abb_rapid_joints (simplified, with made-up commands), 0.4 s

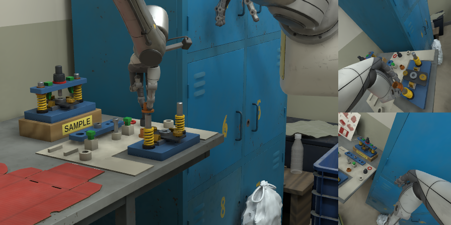R joints -30 74 70 131 -89 103 -141, 287 -456 312, -10 12 -99, 94 -31 -14, 104, tips 9 -10 133, 25 112 135, 7 113 135, -11 113 131. L joints 111 43 -128 132 12 -28 104, 460 -27 137, 0 0 -100, -50 86 0, 14, tips 16 -34 134, 26 -64 136, 6 -65 135, -11 -47 60. Torso joints 706. Camera 89 1317 466, 22 -94 -25, -97 -23 -1
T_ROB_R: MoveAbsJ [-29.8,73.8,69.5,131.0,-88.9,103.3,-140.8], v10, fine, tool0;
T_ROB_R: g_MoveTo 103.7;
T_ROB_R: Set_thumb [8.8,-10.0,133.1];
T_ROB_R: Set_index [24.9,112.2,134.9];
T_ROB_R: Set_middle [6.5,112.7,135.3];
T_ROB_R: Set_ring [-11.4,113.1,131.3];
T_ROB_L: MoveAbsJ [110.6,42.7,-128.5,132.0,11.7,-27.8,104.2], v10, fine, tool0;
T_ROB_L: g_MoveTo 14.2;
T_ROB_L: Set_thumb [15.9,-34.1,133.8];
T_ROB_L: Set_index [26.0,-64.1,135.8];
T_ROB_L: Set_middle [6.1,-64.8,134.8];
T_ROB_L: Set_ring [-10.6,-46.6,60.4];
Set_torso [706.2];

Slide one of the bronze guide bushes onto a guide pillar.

T_ROB_R: MoveAbsJ [-29.8,73.9,69.5,131.0,-88.9,103.3,-140.7], v10, fine, tool0;
T_ROB_L: MoveAbsJ [108.3,43.3,-127.7,130.9,11.0,-26.2,104.0], v30, fine, tool0;
T_ROB_L: g_MoveTo 0.2;
T_ROB_L: Set_thumb [15.9,-47.0,129.8];
T_ROB_L: Set_index [23.9,-56.4,132.6];
T_ROB_L: Set_middle [6.0,-59.3,132.6];
T_ROB_L: Set_ring [-10.6,-46.7,60.5];
